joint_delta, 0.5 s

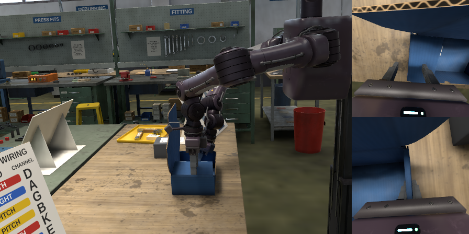R joints 74 34 -116 97 -42 -37 144, 486 -129 21, 40 1 -92, 1 -100 0, 9. L joints 84 35 -104 96 -72 -7 150, 466 143 113, 1 -1 -100, 1 -100 1, 64. Torso joints 898. Base. Camera 349 1326 575, 14 -96 -23, -99 -14 -5

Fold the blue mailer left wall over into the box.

R495500489500526482489493 L454495442550642282517501 B500500500
